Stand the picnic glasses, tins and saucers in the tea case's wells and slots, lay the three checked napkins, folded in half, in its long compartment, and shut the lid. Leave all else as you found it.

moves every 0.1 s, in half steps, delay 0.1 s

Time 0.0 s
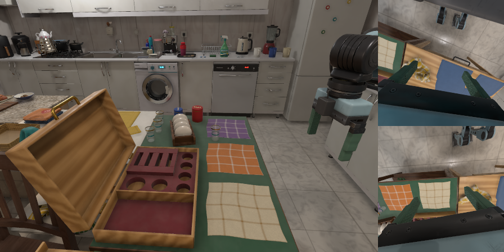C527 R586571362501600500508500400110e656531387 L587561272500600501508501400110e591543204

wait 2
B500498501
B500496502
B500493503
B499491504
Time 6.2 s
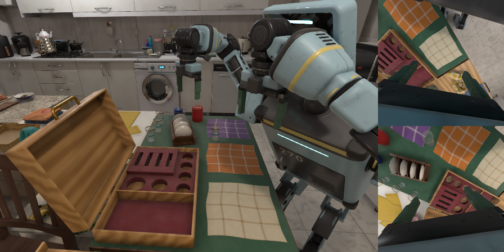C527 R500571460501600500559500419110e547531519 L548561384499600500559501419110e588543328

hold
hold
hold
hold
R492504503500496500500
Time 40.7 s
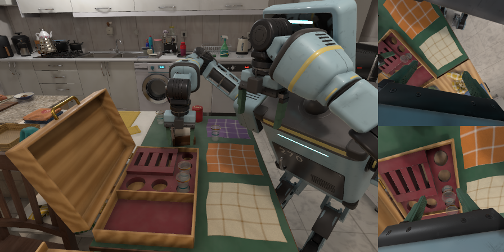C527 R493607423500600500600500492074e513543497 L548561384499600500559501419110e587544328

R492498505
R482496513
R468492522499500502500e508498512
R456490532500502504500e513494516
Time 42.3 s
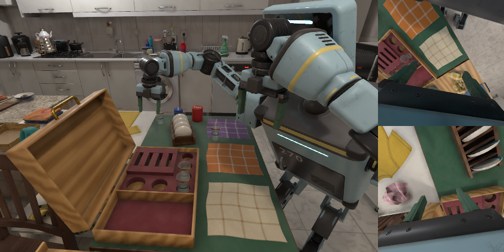C527 R452601488492600499599508487074e526548519 L548561384499600500559501419110e587544328

R493524635503498497500e518524531
R501528625501498496500e515524527
R509530617502498494500e515526523
R514532604502496494500e512524520
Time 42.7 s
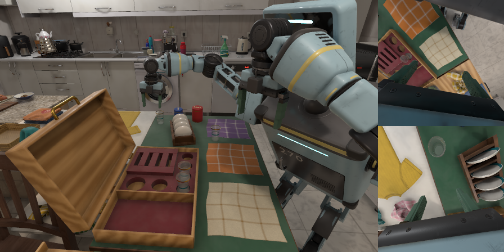C527 R451605513494600499599506488074e530554526 L548561384499600500559501419110e588543328

R515530589502496494500
R516526575502496494500
R516524560
R513520545501498496500
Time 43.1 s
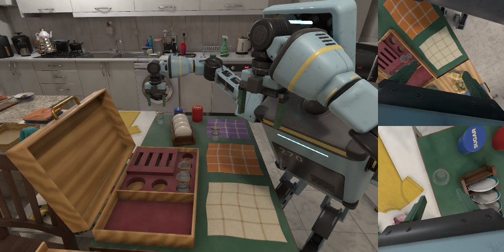C527 R455612534499600500600501492074e532559530 L548561384499600500559501419110e587544328

R509514531
R506508517
hold
hold
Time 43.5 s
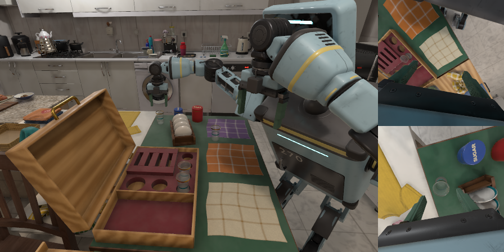C527 R456615540500600500600500492074e533561531 L548561384499600500559501419110e587544329

hold
R500506500
R499512502
R501524503
R501536503
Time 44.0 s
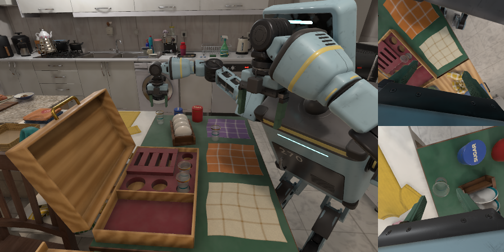C527 R457616540500600500600500492074e533561531 L548561384499600500559501419110e587544329

R501548503
R501550503
R499546502
R499540502
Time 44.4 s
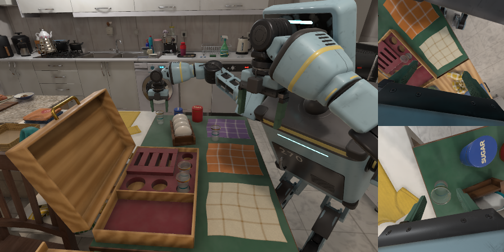C527 R457625541500600500600500492074e533564532 L548561384499600500559501419110e587544329

R500530500
R500518500
R500508500
hold
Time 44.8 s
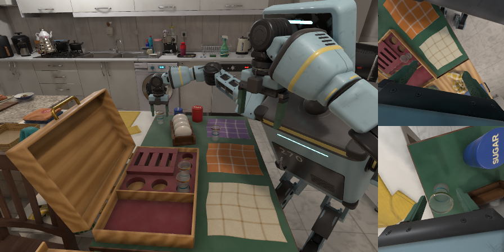C527 R457632541500600500600500492074e533566533 L548561384499600500559501419110e587544329

hold
R500498500500498500496
hold
R500500500500500500496
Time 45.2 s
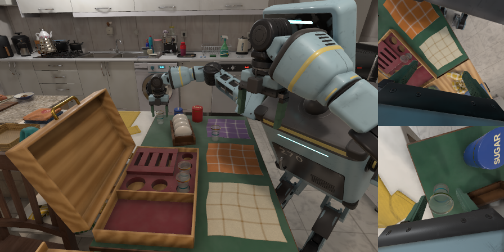C527 R457632541500600500600500493070e533566533 L548561384499600500559501419110e587544329

R500500500500500500496
R500500500500500500496
R500500500500500500496
R500500500500500500496
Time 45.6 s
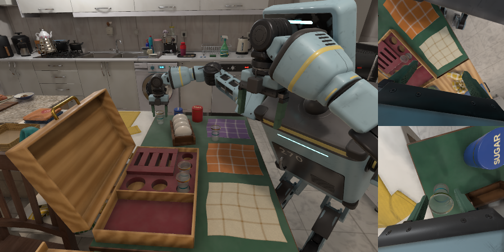C527 R457632541500600500600500493062e533566533 L548561384499600500559501419110e587544329

R500500500500500500496
R500500500500500500496
R500500500500500500496
R500500500500500500496
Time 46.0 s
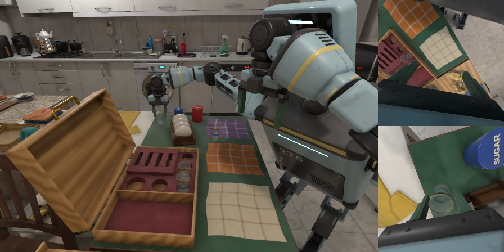C527 R457632541500600500600500493054e533566533 L548561384499600500559501419110e587544329

R500500500500500500496
R500500500500500500496
R500500500500500500496
hold
R500500500500500500496
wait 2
R500490500
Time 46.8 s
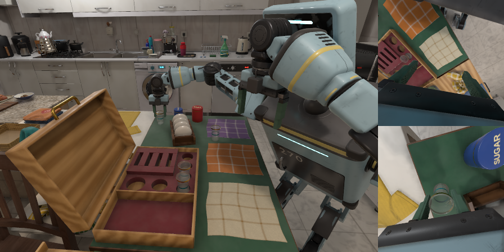C527 R457632541500600500600500493049e533566533 L548561384499600500559501419110e587544329

R500478500
R502458501
R503440499
R503426493
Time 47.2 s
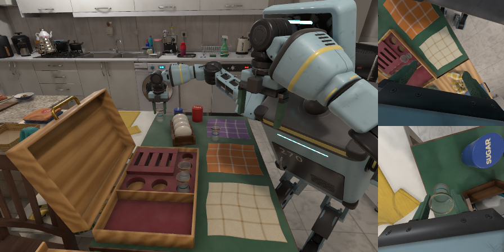C527 R457626541500600500600500493049e533565533 L548561384499600500559501419110e587544329

R503420482
R506428462
R510444440
R512466425
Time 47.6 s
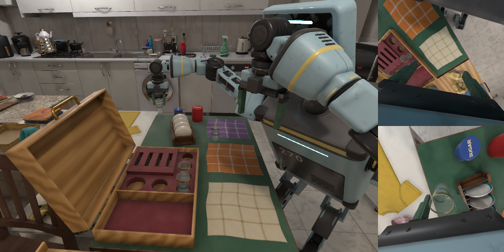C527 R458610535500600500600500493049e534559531 L548561384499600500559501419110e587544329

R514484418e510474495
R514494413e507478494
R515496411e503484493
R515498411e498490493
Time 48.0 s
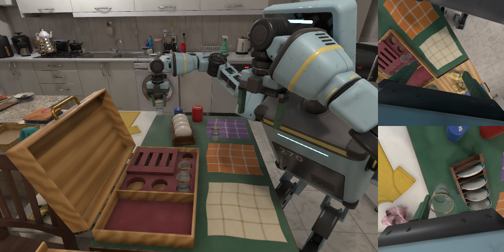C527 R460607519500600501600500493049e537554530 L548561384499600500559501419110e587543329

R517498412e495488492
R518498415e494488489
R520498415
R522498414
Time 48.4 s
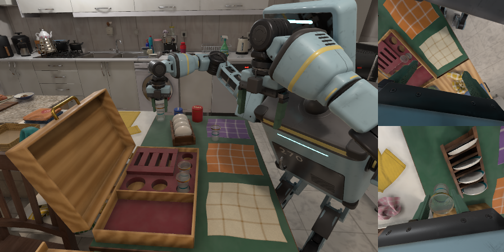C527 R465606498500600501600500493049e536551528 L548561384499600500559501419110e587543328

R526498416
R528498416
R530498417e489480479
R532500416e490476477
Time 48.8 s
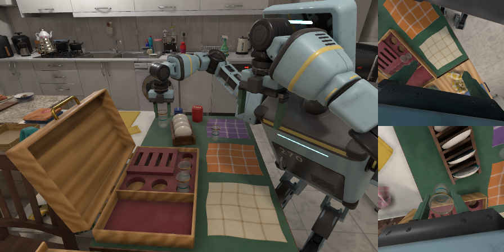C527 R470606480500600501600500493049e533549525 L548561384499600500559501419110e587544329

R536500417e488476474
R537498420e489474472
R539498421e489472468
R541498421e490470464
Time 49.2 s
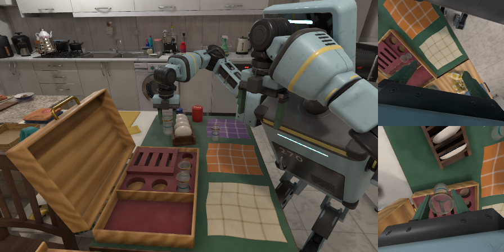C527 R478606462500600501600500493049e530543519 L548561384499600500559501419110e587543329

R543500422e491470462
R543500422e490470458
R543498422497500501500e492468454
R543500422e489470451
